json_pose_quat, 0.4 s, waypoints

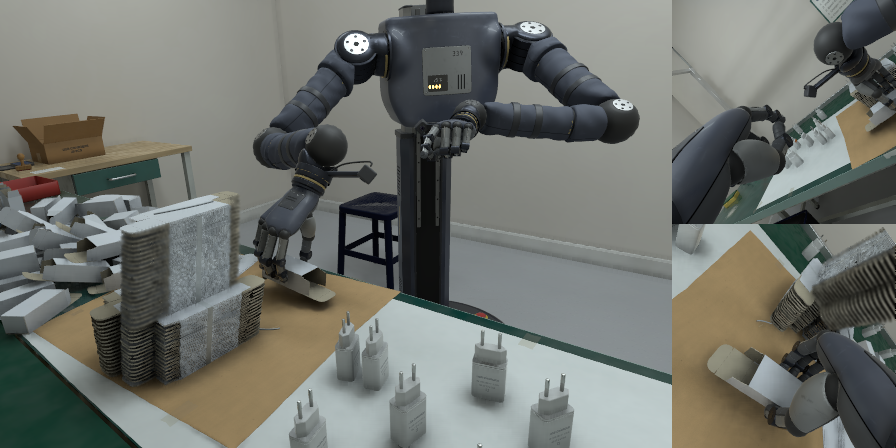R 590 -412 48, -8 -9 -99, 74 -67 0, 38, tips 15 18 124, 20 71 125, 4 71 125, -12 70 122, -28 69 109. L 476 -121 173, 61 -29 -74, -60 44 -67, 0, tips 33 -78 94, 28 -110 121, 6 -40 64, -10 -37 59, -22 -37 55. Camera 1337 -376 374, -95 6 -32, 8 100 -6
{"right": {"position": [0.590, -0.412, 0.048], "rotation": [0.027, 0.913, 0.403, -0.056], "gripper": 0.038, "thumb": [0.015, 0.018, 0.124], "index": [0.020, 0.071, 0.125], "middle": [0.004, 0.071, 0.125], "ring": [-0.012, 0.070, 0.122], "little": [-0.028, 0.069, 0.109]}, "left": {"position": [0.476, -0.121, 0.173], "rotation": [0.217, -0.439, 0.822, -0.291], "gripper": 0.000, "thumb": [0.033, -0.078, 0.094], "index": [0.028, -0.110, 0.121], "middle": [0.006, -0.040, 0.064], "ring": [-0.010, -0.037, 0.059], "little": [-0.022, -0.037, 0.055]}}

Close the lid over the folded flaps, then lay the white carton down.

{"right": {"position": [0.590, -0.413, 0.034], "rotation": [0.027, 0.914, 0.401, -0.055], "gripper": 0.023, "thumb": [0.014, 0.030, 0.122], "index": [0.021, 0.065, 0.124], "middle": [0.004, 0.067, 0.123], "ring": [-0.012, 0.069, 0.121], "little": [-0.028, 0.068, 0.109]}, "left": {"position": [0.477, -0.120, 0.173], "index": [0.029, -0.110, 0.121], "middle": [0.006, -0.041, 0.063], "little": [-0.022, -0.038, 0.055]}}
